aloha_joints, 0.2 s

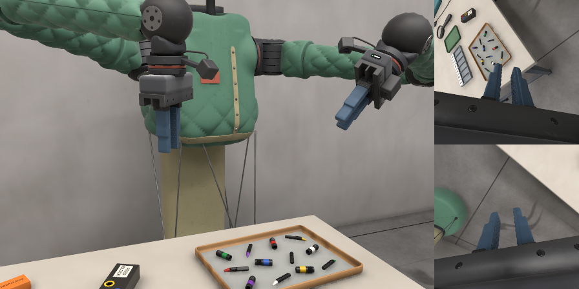R joints 120 57 -120 103 -76 83 -4, 766 -386 145, -1 0 -100, 71 -71 0, 22. L joints 87 29 -79 89 108 -59 86, 863 -85 183, 5 -71 -70, -49 60 -64, 16. Torso joints 522. Camera 1434 -595 311, -89 40 -23, 41 91 0
[1.523, 0.503, -1.377, 1.556, 1.887, -1.028, 1.499, 0.14, 2.100, 0.997, -2.100, 1.799, -1.320, 1.442, -0.072, 0.20, 0.522]

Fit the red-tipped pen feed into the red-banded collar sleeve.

[1.430, 0.459, -1.321, 1.451, 1.945, -0.925, 1.455, 0.14, 2.073, 0.928, -2.123, 1.716, -1.306, 1.395, 0.355, 0.20, 0.523]
